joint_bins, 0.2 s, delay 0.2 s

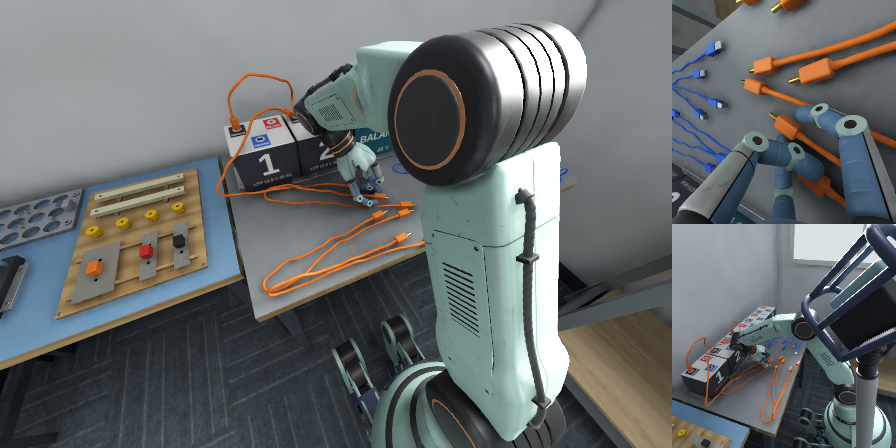R joints -3 17 90 -27 91 -36, 414 -91 22, -43 -47 -77, 52 56 -64, 35, tips 0 28 102, 22 11 147, -20 11 148. Torso joints 34. Base. Camera 86 180 448, 54 -24 -81, -41 -91 0

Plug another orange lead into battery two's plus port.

128 129 125 128 130 127 73 128 128 128 128 128 128 134 128 126 128 128 128 128
